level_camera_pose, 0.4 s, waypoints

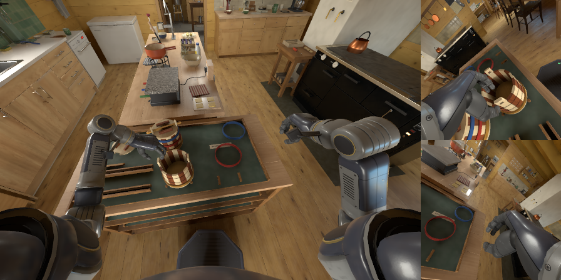R 271 383 321, 0 98 21, 1 -21 98, 23, tips 15 28 124, 24 66 125, 7 66 125, -10 40 66, -22 39 59. L -250 552 338, 4 100 -1, -99 4 -16, 42, tips 15 -18 124, 24 -75 125, 6 -75 125, -10 -41 64, -21 -39 58. Base. Head 0 52. Camera 771, 0 78 62, 100 0 0
R568596330500598521501479598023t500500500i500500500m500500500r500500500l500500500 L437638335504600499401504484042t500500500i500500500m500500500r500500500l500500500 B500500500 E500500

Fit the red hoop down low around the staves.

R569596330500598521501479598023r500501499 L438638334504600499401504484042t500501500r500500501 B506427563
